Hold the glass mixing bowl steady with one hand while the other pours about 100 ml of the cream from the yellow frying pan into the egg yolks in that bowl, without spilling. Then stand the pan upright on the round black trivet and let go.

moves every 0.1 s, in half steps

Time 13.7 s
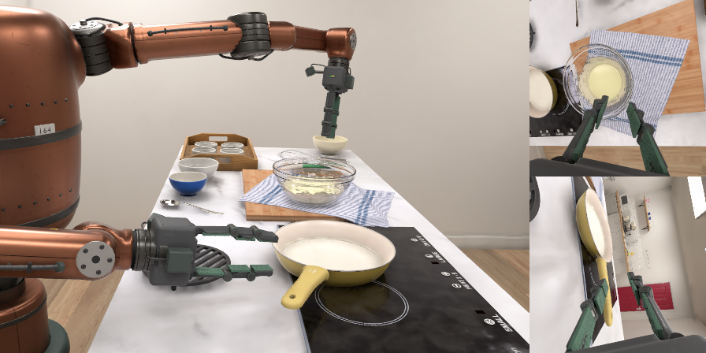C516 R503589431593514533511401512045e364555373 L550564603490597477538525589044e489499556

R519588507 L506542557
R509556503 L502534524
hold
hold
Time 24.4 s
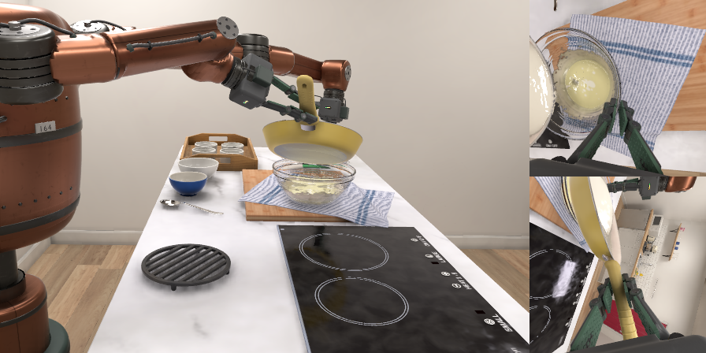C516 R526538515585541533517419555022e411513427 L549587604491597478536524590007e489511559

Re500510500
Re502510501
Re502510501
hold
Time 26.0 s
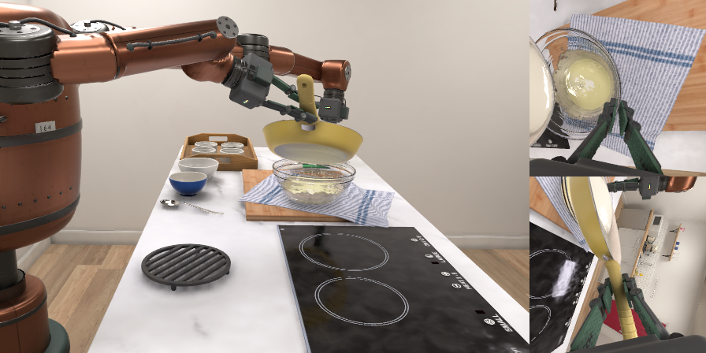C516 R526538515585541533517419556022e411513428 L549587604491597478536524590007e489511559

R500478513500500500500
R500478513498500499500
R500478513498500499500
R499480510500500500500
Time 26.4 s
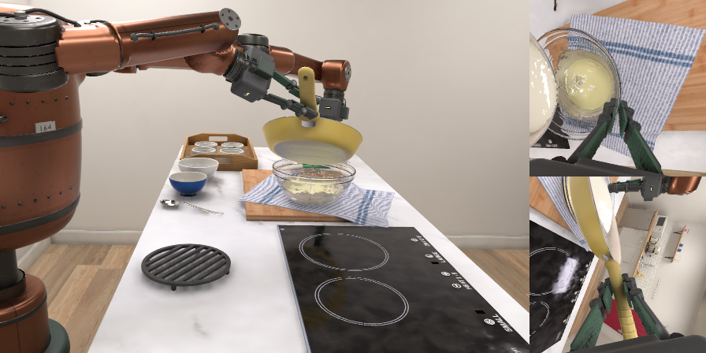C516 R526535517584544531518422560022e412509431 L549587604491597478536524590007e489511559

R499482508501502498500
R497486508
R497490503505500498500
hold
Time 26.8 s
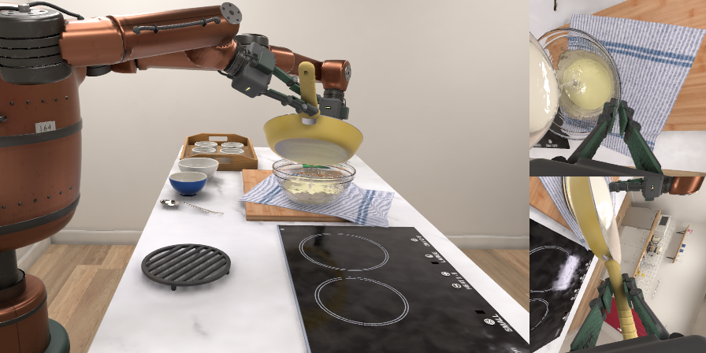C516 R526534519585545529519424562022e412507434 L549587604491597478536524590007e489511559

hold
hold
hold
hold
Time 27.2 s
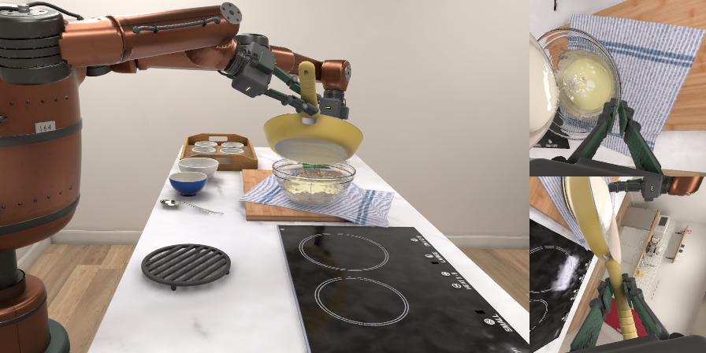C516 R526534519585544530518424562022e412507433 L549587604491597478536524590007e489511559

hold
hold
hold
hold
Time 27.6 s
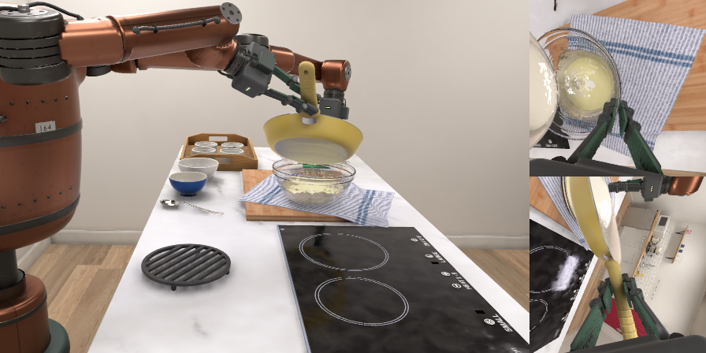C516 R526534519585544530518424562022e412507433 L549587604491597478536524590007e489511559

R497496497
R496506488513500498500
R493518478520500496500
R492530470527500495500
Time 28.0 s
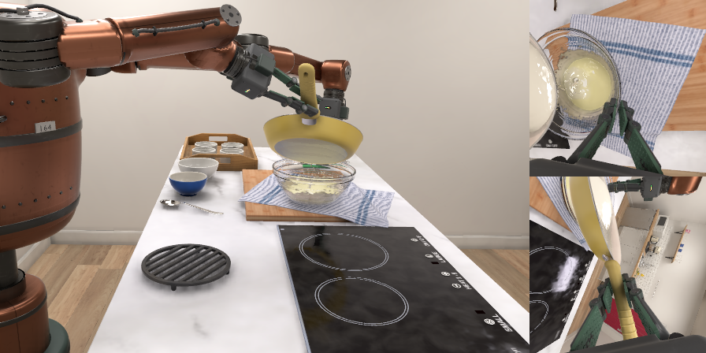C516 R526535518585543531518422560022e412509432 L549587604491597478536524590007e489511559

R489538464530500493500
R490542463532498494500
R489544464532498494500
R488546466534500495500
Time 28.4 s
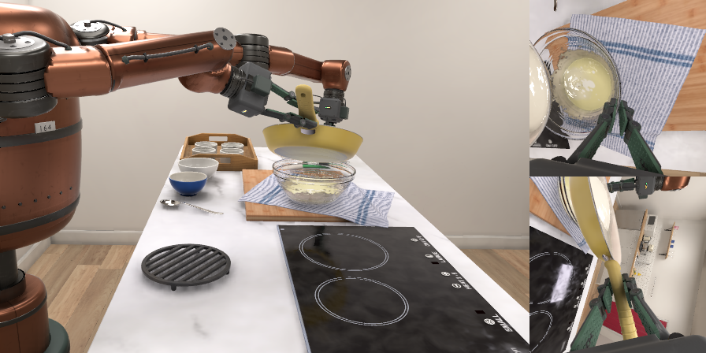C516 R525542512586536536515414549022e410519423 L549587604491597478536524590007e489511559

R490548469534500495500
R490548475534500495500
R491546478532498494500
R492542480530500493500
